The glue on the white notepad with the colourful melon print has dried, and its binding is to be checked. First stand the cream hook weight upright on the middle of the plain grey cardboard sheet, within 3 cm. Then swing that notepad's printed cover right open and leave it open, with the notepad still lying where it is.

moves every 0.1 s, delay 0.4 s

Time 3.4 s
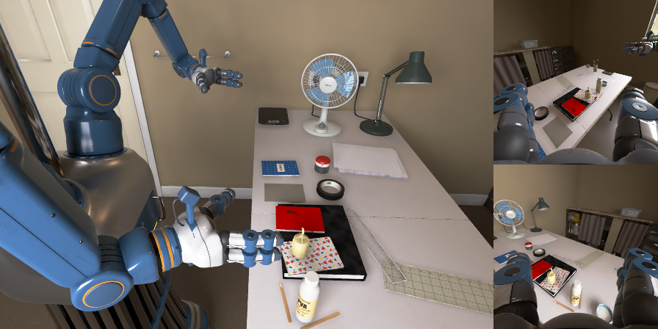C534 R501585336586507550550496414115t500428616i515570617m485570617e433507302 L480580488568507427427498432115t500572616i515429617m485429617e420511494

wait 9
L500501499500500501500i500501500m500501500
L502508495500501505500t500495500i500506500m500506500
L505516489500503509500t500488500i500512500m500512500
L508523484500504512500t500488500i500511500m500511500
L509527482500504515500t500490499i500511499m500511499
L509529480501504517500t500492500i500506500m500506500
L509531479502504518500t500495501i500504501m500504501
L508533479502504518500t500499500i500502500m500502500
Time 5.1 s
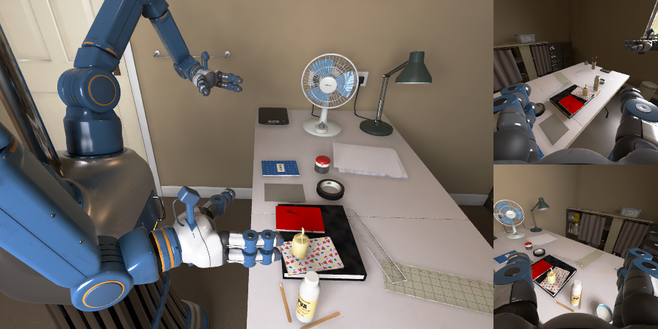C534 R501585336586507550550496414115t500428616i515570617m485570617e433507302 L481584485565512425425493434109t500567617i515435618m485435618e422512494

L507533479503504518500t500499500i500501500m500501500
L506533478505504518500t500490500i500508500m500508500
L505532478506503518500t500500499i500501499m500501499
L505532478507502517500t500498500i500502500m500502500
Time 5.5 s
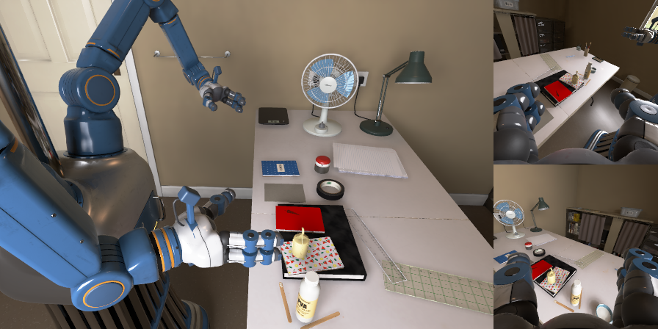C534 R501585336586507550550496414115t500428616i515570617m485570617e433507302 L486597477556527422425475438089t500556616i515445618m485445618e428514494

L505533479508502517500t500502500i500499500m500499500
L505533479509502516500
L505532480511501515500
L505530480513500514500
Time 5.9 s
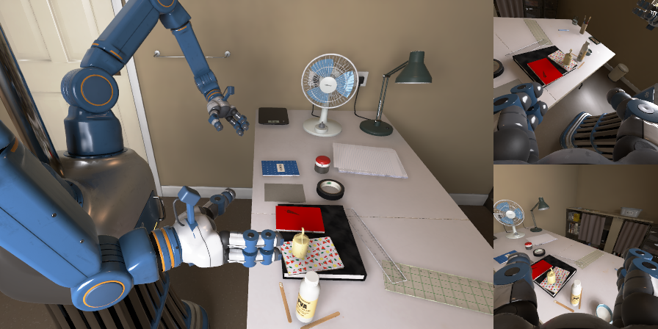C534 R501585336586507550550496414115t500428616i515570617m485570617e433507302 L488612467541545421431459440079t500551617i515449618m485449618e437518492

L506527480514499513500
L508522480515499511500
L510519480516498509500
L513515479517497506500
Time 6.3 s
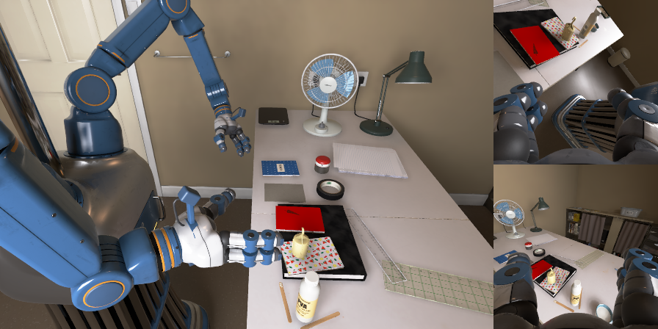C534 R501585336586507550550496414115t500428616i515570617m485570617e433507302 L491626458526564428440451436082t500553616i515448618m485448618e447521486

L516513477518496503500
L520511474518495499500
L523510472517494495500
L525510468514493491500
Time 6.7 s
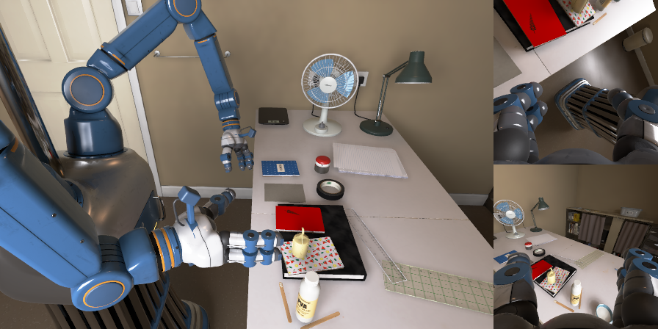C534 R501585336586507550550496414115t500428616i515570617m485570617e433507302 L495637449515582444450457425082t500553617i515448618m485448618e457521475

L526510463512493488500
L526509461509494486500e512535521
L527507457505494483500e516541513
L525505452500495481500
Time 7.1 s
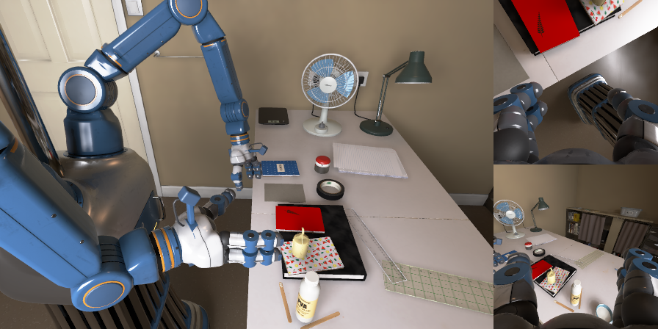C534 R501585336586507550550496414115t500428616i515570617m485570617e433507302 L503642438519593468456479413082t500553617i515448618m485448618e464520461

L521504451496496481500
L516502455494497483500
L511500460493498486500
L507499467493499488500
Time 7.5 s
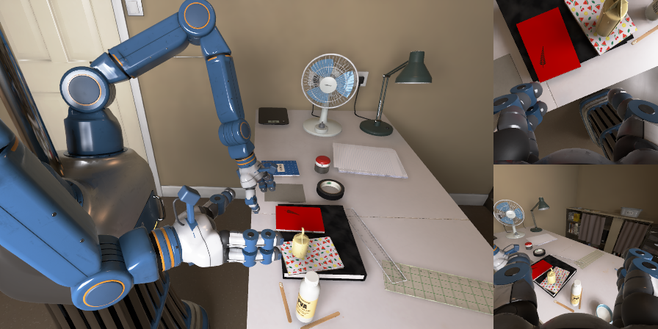C534 R501585336586507550550496414115t500428616i515570617m485570617e433507302 L514647421539591484463500407082t500553617i515448618m485448618e470533466

L504500474495499491500
L502500486497499495500
hold
L500500500
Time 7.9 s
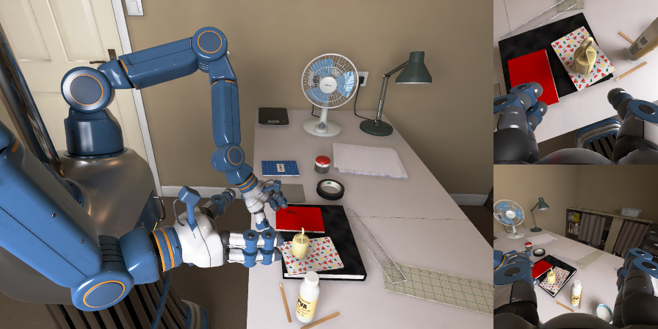C534 R501585336586507550550496414115t500428616i515570617m485570617e433507302 L522648401560577481468502405082t500553617i515448618m485448618e476550464

hold
L501501500t500499500i500502500m500502500
L509509499t500497500i500504500m500504500
L518518497500501500500
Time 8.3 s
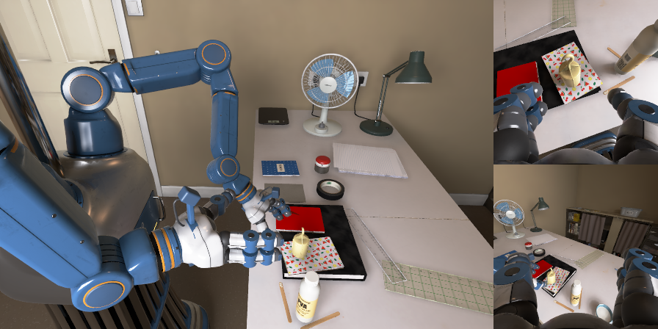C534 R501585336586507550550496414115t500428616i515570617m485570617e433507302 L523648394567571478469500405082t500553617i515448618m485448618e478557462

L523524496t500497499i500504499m500504499
L524525496t500497499i500504498m500504498
L522522496t500496499i500505498m500505498
R499499500 L518518497500500499500t500495498i500506497m500506497
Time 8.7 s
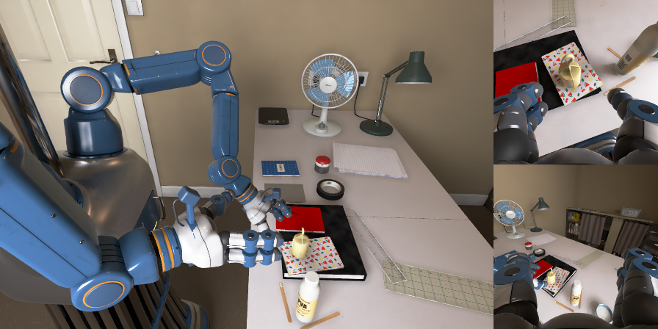C534 R501585336586507550550496414115t500428616i515570617m485570617e433507302 L524650394567571478469500405080t500553617i515450618m485450618e478558461

L514514498t500494497i500505497m500505497
L510510498t500495497i500505497m500505497
L505505499t500495497i500505497m500505497
Lt500496497i500505497m500505497
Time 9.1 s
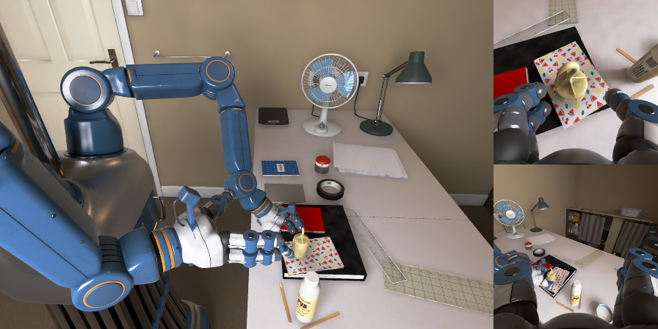C534 R501585336586507550550496414115t500428616i515570617m485570617e433507302 L535660392567571477468500405071t500549616i515455616m485455616e480567456

Lt500496497i500505497m500505497
Lt500496497i500504498m500504498
Lt500496497i500504498m500504498
Lt500495498i500504499m500504499
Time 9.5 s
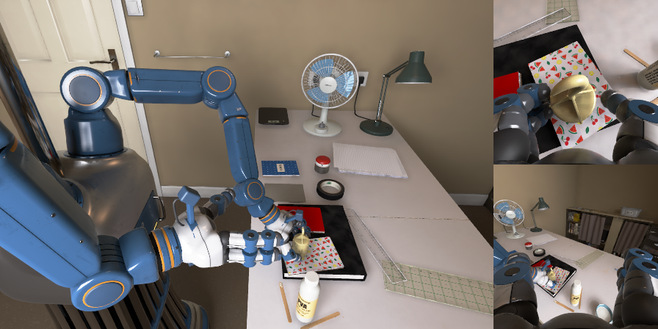C534 R501585336586507550550496414115t500428616i515570617m485570617e433507302 L540665391567570478468500405059t500542613i515461613m485461613e481572453

Lt500495499i500504500m500504500
Lt500496500i500505500m500505500
L500500500t500495500i500505500m500501500
Lt500495500i500500499
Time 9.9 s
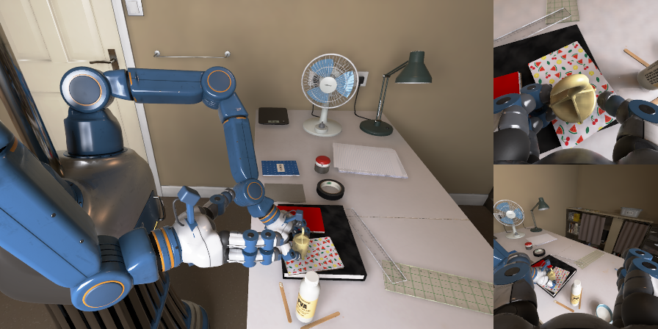C534 R501585336586507550550496414115t500428616i515570617m485570617e433507302 L539665391567570478468500405049t500538609i515466610m485466610e481572453

Lt500499499i500501499m500501499
Lt500494497i500506498m500506498
Lt500489493i500511495m500511495
Lt500485491i500514494m500514494
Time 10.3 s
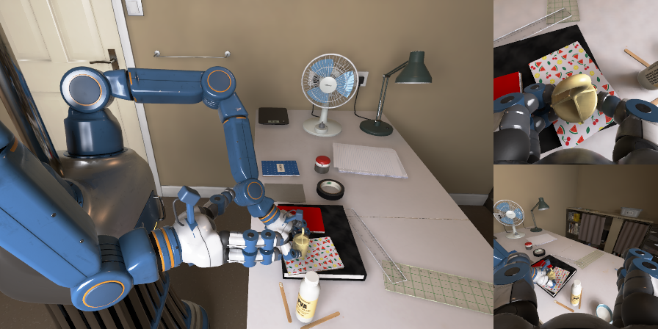C534 R501585336586507550550496414115t500428616i515570617m485570617e433507302 L540665391567570478468500405041t500533608i515470610m485469610e481572454

hold
Lm500515493
hold
Li499513494
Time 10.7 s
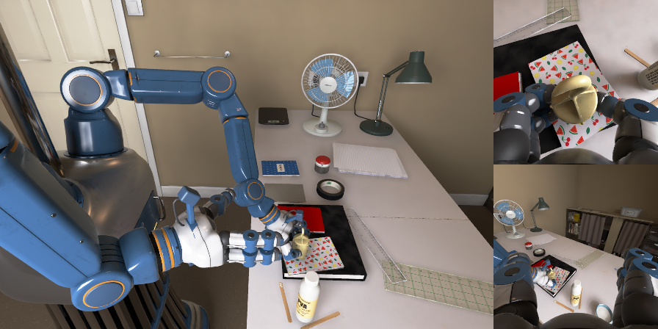C534 R501585336586507550550496414115t500428616i515570617m485570617e433507302 L540665391567570478468500405038t500530607i515471609m485470609e481572453

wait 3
L500491502
L500481505
L500472509
L499469515e495474517
L499475528500496500500
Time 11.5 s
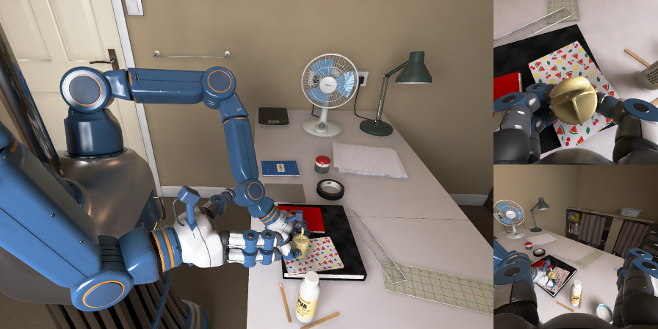C534 R501585336586507550550496414115t500428616i515570617m485570617e433507302 L539665391567571478468500405037t500530607i515471609m485470610e481572453

L499485541500491500500
L499494548500489500500
L499498550500488500500
L499500551500488500500
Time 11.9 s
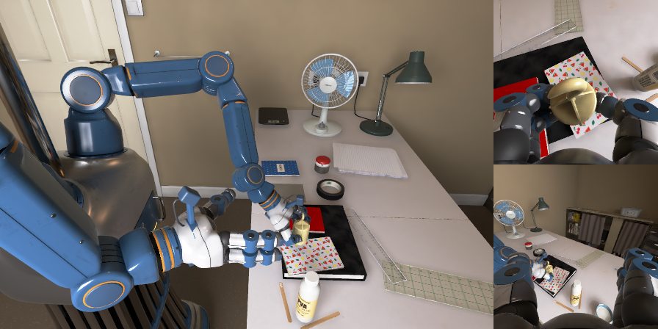C534 R501585336586507550550496414115t500428616i515570617m485570617e433507302 L540654397568570478469500405037t500530607i515471609m484470610e480563458

L499500552500488500500
L498501553500488500500
L498501552500488500500e485500525
L499500551500488500500e486501522
